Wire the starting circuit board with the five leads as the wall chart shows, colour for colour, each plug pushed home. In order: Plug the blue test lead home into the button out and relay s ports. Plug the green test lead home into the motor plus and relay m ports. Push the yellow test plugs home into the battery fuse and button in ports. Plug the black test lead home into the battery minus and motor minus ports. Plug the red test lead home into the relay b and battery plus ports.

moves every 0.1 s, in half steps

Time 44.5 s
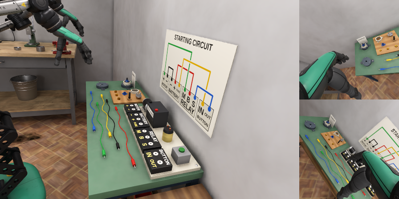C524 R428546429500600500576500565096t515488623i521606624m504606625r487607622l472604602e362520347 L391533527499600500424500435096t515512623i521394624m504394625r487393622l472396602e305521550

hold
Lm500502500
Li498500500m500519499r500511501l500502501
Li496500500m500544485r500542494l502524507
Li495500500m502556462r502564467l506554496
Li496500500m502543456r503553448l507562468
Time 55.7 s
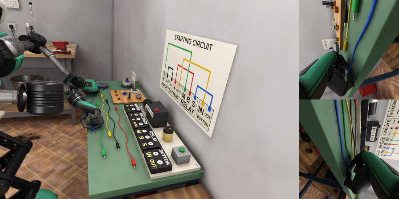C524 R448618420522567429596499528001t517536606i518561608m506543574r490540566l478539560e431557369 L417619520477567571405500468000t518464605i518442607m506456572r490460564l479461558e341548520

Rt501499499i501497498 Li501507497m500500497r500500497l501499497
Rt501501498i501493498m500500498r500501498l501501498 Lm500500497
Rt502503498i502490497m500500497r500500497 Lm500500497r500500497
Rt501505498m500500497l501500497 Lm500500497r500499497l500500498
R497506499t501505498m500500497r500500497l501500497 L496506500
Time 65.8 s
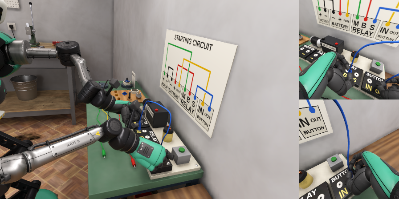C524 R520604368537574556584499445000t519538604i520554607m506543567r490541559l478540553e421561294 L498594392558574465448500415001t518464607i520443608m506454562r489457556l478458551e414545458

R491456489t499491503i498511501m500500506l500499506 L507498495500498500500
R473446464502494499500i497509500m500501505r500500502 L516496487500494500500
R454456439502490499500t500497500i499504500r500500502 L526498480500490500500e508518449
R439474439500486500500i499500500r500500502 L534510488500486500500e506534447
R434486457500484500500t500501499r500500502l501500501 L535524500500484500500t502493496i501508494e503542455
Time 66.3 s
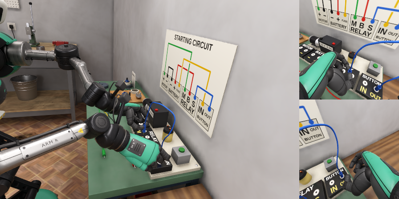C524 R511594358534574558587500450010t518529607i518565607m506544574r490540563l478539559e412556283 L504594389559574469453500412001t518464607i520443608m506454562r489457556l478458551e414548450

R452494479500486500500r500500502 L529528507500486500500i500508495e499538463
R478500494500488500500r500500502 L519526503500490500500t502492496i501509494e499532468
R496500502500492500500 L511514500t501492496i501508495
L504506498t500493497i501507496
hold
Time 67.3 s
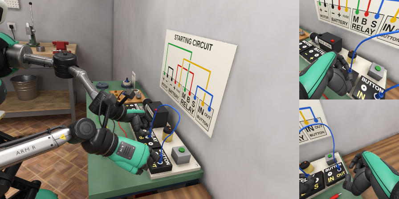C524 R505594355529574561591499458009t518530606i518564608m506544574r490540566l479539560e406555279 L509599390562574473460500408001t519465607i518443608m506454562r489457556l478458551e414554444

hold
hold
hold
L500500500502500499500
L504504500508500494500
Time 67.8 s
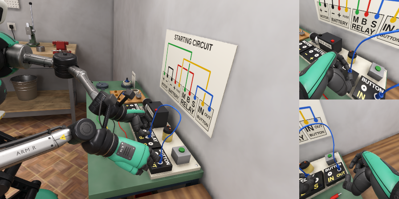C524 R505594355529574561591499458009t518530606i518564608m506544574r490540566l479539560e406555279 L509599390562574474460501408001t519465607i518443608m506454562r489457556l478458551e414554444

L511508500513500490500
L511514500
L506516499
L503520501
L500522500
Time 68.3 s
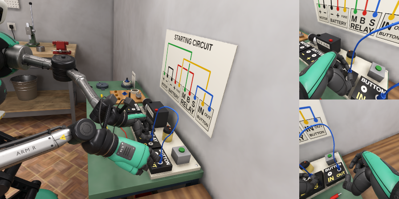C524 R505594355529574561591499458009t518530606i518564608m506544574r490540566l479539560e406555279 L511603390565573477460507408001t519465607i518443608m506454562r489457556l478458551e414556440

L498516501502500499500
hold
Lt500492496
Lt500490495i502509495
Lt499492496i501507496
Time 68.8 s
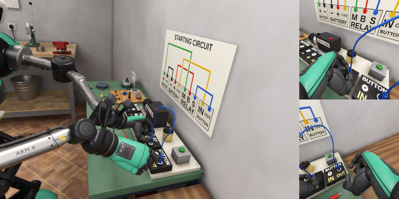C524 R505594355529574561591499458009t518530606i518564608m506544574r490540566l479539560e406555279 L511605390565573478460508409001t519465607i519443608m506454562r489457556l478458551e414557440

L500504500t500490495i502509495
L502510499t500489494i502510494
L502514499t500487493i502512493
L500512500t501486492i503513492
Lt500491496i500508495
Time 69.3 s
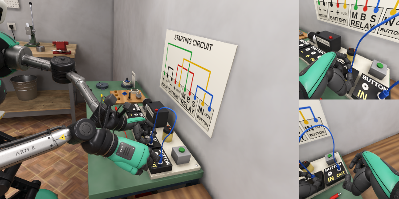C524 R505594355529574561591499458009t518530606i518564608m506544574r490540566l479539560e406555279 L511606389565572478460508409001t518465606i521443608m506454562r489457556l478458551e414558439

L501502502t501499500i496502499
L500500500t501501500i500499500
L500494500t500502500i500498500
L501490497496500502500t500503500i499497500
L503488497490500507500t500503500i499497500
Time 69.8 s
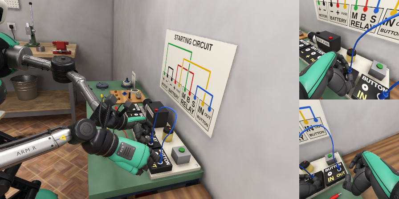C524 R505594355529574561591499458009t518530606i518564608m506544574r490540566l479539560e406555279 L511605389564573477460506408005t519467606i518440608m506454562r489457556l478458551e414558439

L504490498486500508500t499504500i499495500m500501503r500502502l500501502
L502494499492500506500t499502500m500501506r500501504
Lr500502507l501502506
Lm500500506l500501503
Lm500500506r500500504l501503504
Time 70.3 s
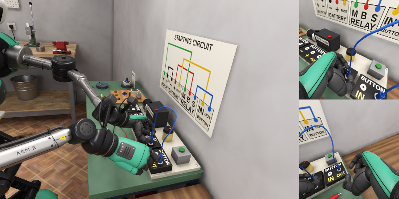C524 R505594355529574561591499458009t518530606i518564608m506544574r490540566l479539560e406555279 L511605389562574473460500408009t518470606i518436608m506456569r490459563l478460556e414557440

L500496500t500496500i501505500m500501506r500501504l501501504
L500490500t500495500
L498486501i501505500
L498490501i500505500
Li500505500
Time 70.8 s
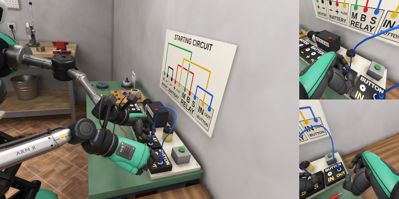C524 R505594355529574561591499458009t518530606i518564608m506544574r490540566l479539560e406555279 L511602389562574473460500408000t518465606i519442608m506457574r490460566l479461560e414556440

Lt499499500i500505500
Lt500498500i500501500
L500502500t500497500
L500504500t500497500
L500506500t500501499i500501499
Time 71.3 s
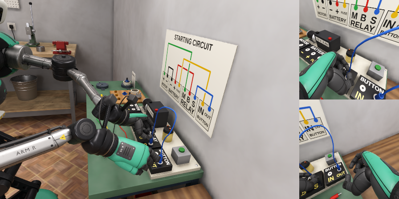C524 R505594355529574561591499458009t518530606i518564608m506544574r490540566l479539560e406555279 L511603389562574473460500408000t518462607i518444608m506457574r490460566l479461560e414556440

L500510500t500499498i501505498m500500499r500500499l500500499
L500518500t500496497i501507497m500500497r500500497l500500498
R500500500 L500526500t501492496i502509496l501500497
L499534498t500492497m500500497r500500497
L501532497m500500497r500500497l501499497
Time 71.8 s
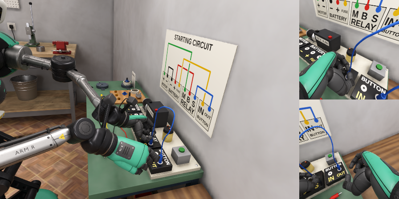C524 R505594356529574561591499458009t518530606i518564608m506544574r490540566l479539560e406555279 L511605390563573473460500408000t520464605i520445607m506457571r490460563l479461557e414557440

L501532497m500500497
L501530497m500500497r500500497l500500498
Lm500500497r500499497l500500498
hold
Li500508497m500500497l500500498
L500516496t498495499i499505498m500501500r500501500l501500500
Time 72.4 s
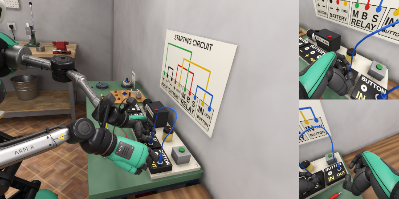C524 R504593355529574561591499458009t518530606i518564608m506544574r490540566l479539560e406555279 L511605390563573473460501408000t520464605i521445607m506456566r490459559l479460553e414558440

L500502496t498501501i499498500m500500505r500501503l501501502
R501502502499498503500 L500492496t497506502i498493501m500500508r500500506l500501506
R493500505498494501500 L497480499t498508503i498491501
R485500511494488502500 L483462505t498508503i498492501m500499504
R477502517488484503500 L462454518t500503500i499497500r500500502
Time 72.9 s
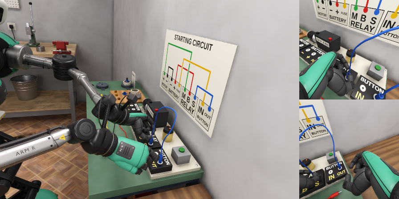C524 R503594356526575561592500461009t518530606i518564608m506544574r490540566l479539560e406555278 L510601389562574473460500408009t517470608i518436608m506457573r490460564l478461559e414555442

R470504526479478507500 L438464544501506502500m500500501r500500502l501500501
R464506533473476507500 L418482572502514506500
R461506536469474509500 L408496596506524513500t500499499e469484655
R457508536466474508500 L405502608511530521500
R455506537466474506500 L407504614519536529500
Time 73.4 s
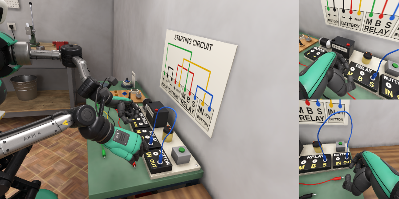C524 R494596364509589545598500482008t518530606i518564608m506544574r490540566l479539560e409554281 L490596408552579468447500415009t517470606i518436608m506457574r490460566l479461560e409549475

R455508537465474504500 L408508616523538534500
R457508536464474502500 L411508617528538534500
R455510537463474501500e528488525 L411508617529538533500
R455508537464474498500 L413508616531538532500
R455506537466474497500 L413510616532538530500
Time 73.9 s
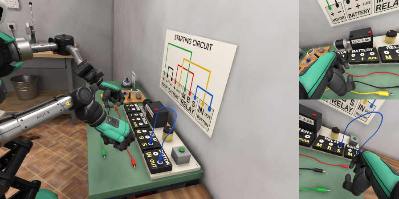C524 R482599372500599516600499505008t518530606i518564608m506544574r490540566l479539560e417552287 L467599439519596478422501437009t517470606i518436608m506457574r490460566l479461560e388543503

R455510537466476497500 L413510618535538526500
R457510536465476495500 L413512616539538525500
R457510538465478493500 L415512612540536522500
R460512534466480493500 L420512604539532520500
R466512528470486491500 L431512588538524517500
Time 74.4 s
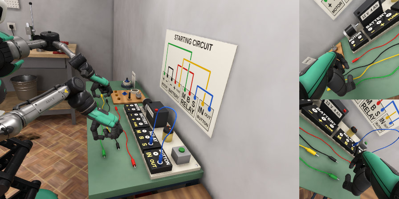C524 R471601381504599485597500525008t518530606i518564608m506544574r490540566l479539560e425551298 L444602469497600509406500465009t517470606i518436608m506457574r490460566l479461560e362543517

R474514520475492491500e526492541 L447510569534514514500
R485514511482496494500 L466514543526506510500
R495512504488498497500 L483516522518502507500e500496500
R500506500 L495510509e507494497
hold
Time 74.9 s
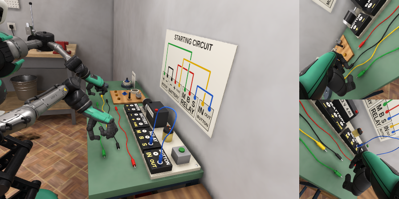C524 R468604383510595471595499530008t518530606i518564608m506544574r490540566l479539560e429550305 L436604481491595530404500472009t517470606i518436608m506457574r490460566l479461560e356544519

hold
hold
hold
hold
R500510500485500496500 L497514499523500508500
R501520502470500491500 L495526498546498515500
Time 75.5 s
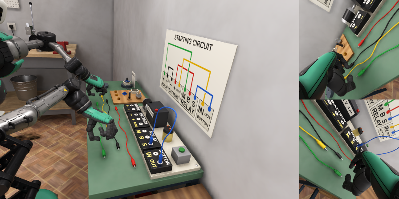C524 R468605383512593464596500530008t518530606i518564608m506544574r490540566l479539560e430550306 L436606481488591539404500472009t517470606i518436608m506457574r490460566l479461560e358544518

R503528501462500488500 L497538497558498519500
R503530501460500487500 L498542496560498518500
R500532500460500487500 L497542497548498514500
R499534503460500487500 L497536497531500511500
R498532501469500489500e511506556 L497528499513500505500
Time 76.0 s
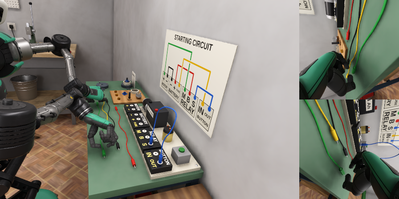C524 R469612382519575437596500530008t518530606i518564608m506544574r490540566l479539560e436552323 L435615482478568570405500470009t517470606i518436608m506457574r490460566l479461560e382546508

R498528501480500493500 L497522499
R500524500489500496500 L489514496500496500500
R500524500492500497500 L482508493500494500500
R500520500 L486510493
R500516500t500502500i501497500 L492516497t500498500
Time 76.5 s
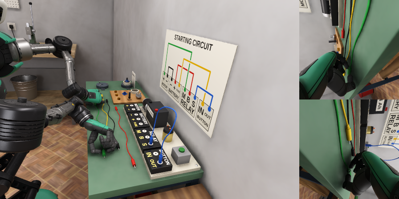C524 R469618382522567429596499529008t517530606i518564608m506544574r490540566l479539560e437555329 L432619481476567570405500468009t517470606i518436608m506457574r490460566l479461560e384547507

R500510500t500504500i501495500 L498514501t500495500
hold
hold
R497510499t500502500i500495500
L500506500
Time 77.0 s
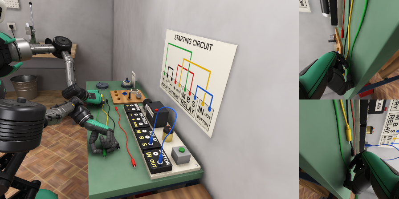C524 R469618382523567429596498529004t517534606i518562608m506544574r490540566l479539560e437555329 L432619481476567571405501467005t516466606i518436607m506457574r490460566l479461560e384548506

Rt501497501i501495500 Lt501502500i500501500
Ri501494500 Lt502499499i501504499m500500498r500500498l500499499
Lt502496498i501507498m500500497r500500497l500500497
Lt502494497i501507497m500500497l501500497
Rt500498500i501494499 Li501507498m500500497r500500497l501500497
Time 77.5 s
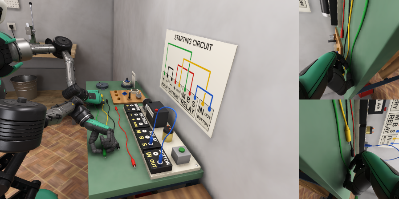C524 R469618382523567429596498529005t517532606i518560609m506544574r490540566l479539560e437555329 L432619481476567570405501467000t517463604i518440606m507457571r490460563l479461557e384548506

Lm500500497r500500497l501499497
Ri501494499 Lt501497499m500500497
Lt501496499i501505499m500500497r500500497l500500498
Li501506499m500500497l500500498
Ri501495500 Lm500500497r500499497l500500498
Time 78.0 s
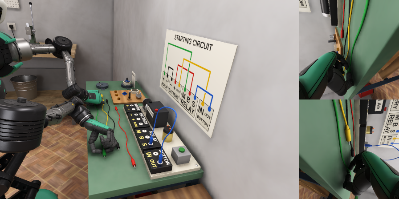C524 R469618382523567429596498529005t517531606i518558608m506544574r490540566l479539560e437555329 L432619481476567570405501467000t517463605i518440606m507456567r490460559l479461553e384548506

Ri501495500 Lt501495498m500500497l500499498
Ri501495500 Li501506498m500500497r500499498
Ri500494499
Lm500499499r499499498l500499499
Ri500497499
Rt501503499i501497498m500500499r500500499l500500499
Rt501506498i501494497m500500497r500500497l500500497
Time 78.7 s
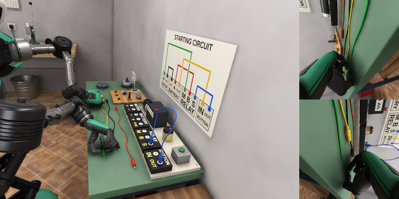C524 R469618382523567429596498529004t517531606i519556608m506544574r490540566l479539560e437555329 L432619481476567570405501467000t517463605i518440606m507456563r490458556l478459551e384548506

Rt501508497i502492496
Rm500500497r500500497l501500497
R497504499m500500497r500500497l501501497 L498500501
R497496499i501491496m500500497 L498492501
R497484499m500500497r500500497l500500498 L500478500
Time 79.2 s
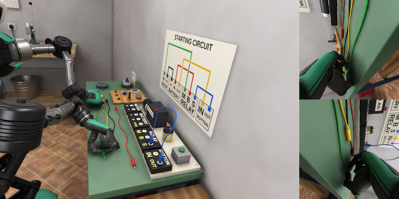C524 R469618382522567429596499529001t518534606i520556608m507544569r490540561l479540555e437555329 L432619481476567570405500468000t517463605i518440607m507456563r490458556l478459551e384548507

R497472499t500505497m500500497r500500497l500500498 L500468500t501497499i501504499m500499499r500498499l500499500
R498476501t500503498i501493497m500500497l500500498 L500476500t500499499i500502499r500499500
Rt500501499i501495498m500500497r500501498l500501498 Lm500500501r500499501l500500501
L500500500t500498499
Ri500495497m500501499r499502500 Li500502499m500501502r500500501l501501501
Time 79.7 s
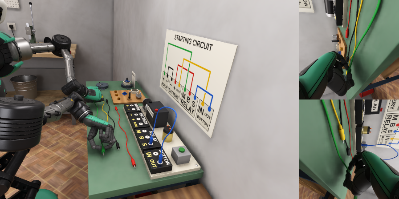C524 R469614382522567429596500530001t518534606i520555608m507544565r491541558l479541552e437553328 L432614481476567570405500468001t517464605i518441607m507455564r490457557l478458552e383546507

Rr499502500
R499500498
L499500498
L499500498
R500500500
hold
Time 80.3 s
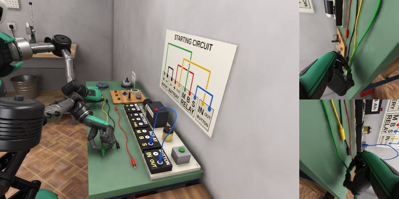C524 R469614381522567429596500529002t518533607i519555608m507545565r490542558l479541552e437553328 L432615480476567570405500468000t518464605i518441607m507456565r490457557l478459552e383546507

hold
R498496501t499504497i501493496 L499496498t501495498i501504498
R499490503501500502500t500505497i502492496m500500499r500500499l500501500 L500490496t500494498i501506498
R501482506508500503500l500501499 L504480494492498497500m500499499r500500499
R501474508518504506500i502492495 L506472493482496493500l500499499
R504464509532510508500m500500499r500501499e495486467 L512462493468490487500t501494497i501506497
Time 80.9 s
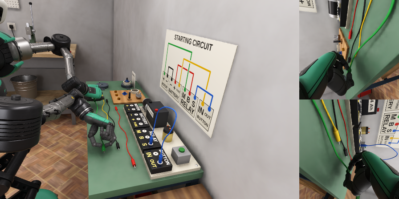C524 R469611383520571433596500529001t518534607i520555608m507545564r490542557l478542551e437552326 L433611479476571566406500466000t517463606i518441607m507455564r490457557l478459552e381545508

R509458511542514512500e493486457 L519456494460484482500m500500499
R516450513550522511500 L528448494454476478500
R523446512555526511500 L533446495450472476500
R527444512556530509500 L539442494451470471500
R528446514557530506500 L539446494452468468500
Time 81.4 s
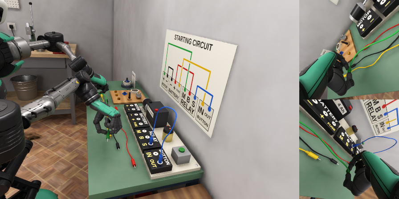C524 R473599387503595468600500509001t518534607i520555608m507545563r490543556l478542551e434550315 L440599476483595527415500447000t517463606i518441607m507455563r490457556l478458551e370542514

R529450518557530502500e488502468 L543450493455468465500
R533454521558530499500e488504472 L548456490456468462500
R538462527557530495500e491510478 L554466488458468459500
R541472530556528493500t500506497i501491495r500500499e492518482 L560476487462466457500
R545484535557528491500e494526492 L563488484464468457500t500493496i501507496
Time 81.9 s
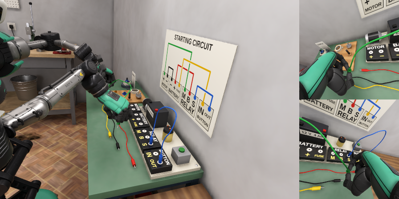C524 R482589395504598518598500482001t518534607i520555608m507545563r490543556l478542551e431553309 L454589472514598488434500425000t517463606i518441607m507455563r490457556l478458551e366543516

R549492538555530487500t500505497i500492495e495530493 L565496483467468453500
R548504536554530483500t500506496 L565502485471468452500
R545514535549530483500t501507496i500490494 L562510487474468455500t501491496i502508496
R547522528540528483500t501509494i502488492 L562518493481470460500t502490495i502510495
R546530522529526486500t501511494i502487491 L558528499487470471500t502488494i502511494
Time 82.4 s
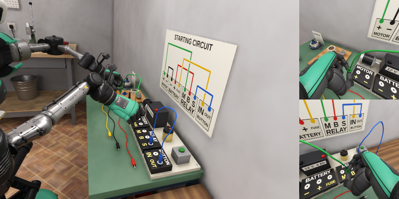C524 R495590405526580555590500457001t518534606i521555608m507545563r490543556l478542551e431562310 L473590467555580475458500409000t517463606i519441608m507455563r490457556l478458551e372548514

R541536515518522490500t501512493i501486490 L548536506493476483500t502487492i502513492e541516480
R533536512507516497500t501511494i502487491 L537538510499482492500t502485491i503514491e535510481
R522532510502510499500t501509494i502488492m500500499 L525532509500490496500t501489494i502510494r500499499
R513524510t500505497i502492495 L519526503499494498500t501491495i502508495
R505518507499502498500 L511520500t501494497i502506497m500500499
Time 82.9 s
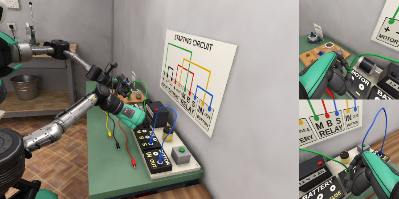C524 R504598409536574557584500446001t518534607i519555608m507545563r490543556l478542551e432567317 L483598469565574480471500404000t517463606i518441608m507455563r490457556l478458551e380552509

R503510503 L506512499
R501504502 L502506499
Li500506496
hold
hold
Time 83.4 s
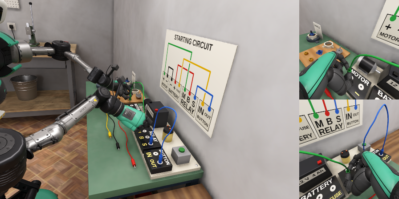C524 R504599409537574556584499446001t518534607i520555608m507545562r490543556l478542551e432568317 L483600469565574481472500404000t517463606i519441607m507455562r490457556l478458551e381553508

hold
hold
R500498500
hold
hold
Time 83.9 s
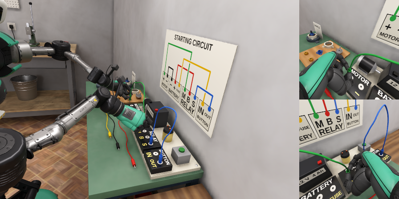C524 R504599409537574556584499446001t518534607i520555608m507545562r490543556l478542551e432568317 L483600469565574481471500404000t518463606i518441607m507455562r490457556l478458551e381553508

R504502505499500498500 L507504497506500498500
R508506509498500496500 L515508494507500495500
R508510509498500496500 L514512492505500496500
R506512504 L509512496
R501516502e502500504 L504518498
